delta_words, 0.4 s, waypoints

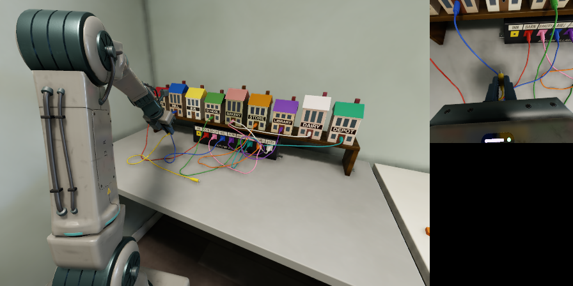R -191 308 765, 23 80 56, 92 0 -38, 10. Base. Camera 430, 0 43 90, 100 -1 0

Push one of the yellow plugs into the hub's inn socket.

R right 59 down 33 away 52 cw 2 close 10 B500500500
